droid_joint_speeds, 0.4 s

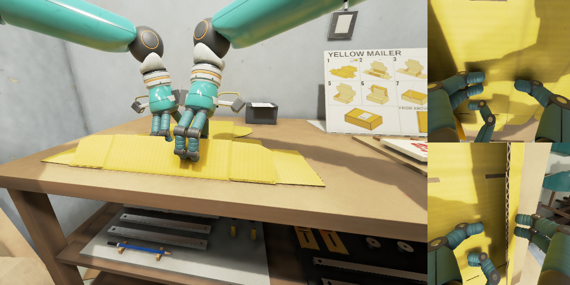R joints 119 19 -92 60 121 -79 -119, 471 106 15, -33 10 -94, -94 -1 33, 46, tips 0 -32 129, 12 32 130, -12 31 131. L joints 103 64 -83 90 103 -67 -137, 559 172 5, -1 -24 -97, 100 -2 -1, 46, tips 0 33 129, 12 -28 129, -12 -32 131. Torso joints 391. Base. Head 10 20. Camera 186 15 157, 93 16 -34, 17 -99 0

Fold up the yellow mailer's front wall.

[0.18, 0.19, -0.04, 0.47, -0.29, 0.28, 0.26, 0.64, 0.000, 0.001, -0.003, 0.000, 0.000, 0.000, 0.000, 0.000, 0.000, -0.03, -0.02, 0.00, -0.02, -0.02, 0.03, -0.01, 0.54, 0.000, 0.000, 0.000, 0.000, -0.009, -0.001, 0.000, 0.000, 0.000, 0.000, 0.000, 0.000, 0.000, 0.00, 0.00]
